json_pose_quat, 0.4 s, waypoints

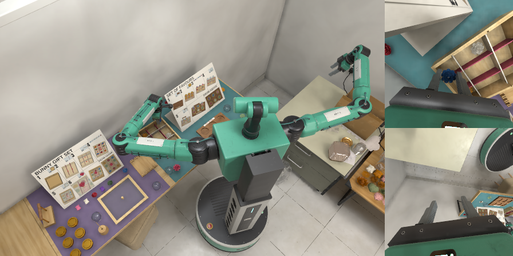R 476 -751 281, 28 37 -89, -79 61 0, 62. L 528 404 78, 0 0 -100, -94 35 1, 36. Base. Camera -562 411 1630, 53 -11 -84, -24 -97 -2
{"right": {"position": [0.476, -0.751, 0.281], "rotation": [0.211, -0.427, 0.873, 0.106], "gripper": 0.062}, "left": {"position": [0.528, 0.404, 0.078], "rotation": [0.001, 0.570, -0.822, -0.003], "gripper": 0.036}, "base": [0.000, 0.000, 0.000]}

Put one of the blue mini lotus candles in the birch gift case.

{"right": {"position": [0.475, -0.751, 0.281]}, "left": {"position": [0.525, 0.404, 0.069], "rotation": [0.000, 0.570, -0.822, -0.003], "gripper": 0.027}}
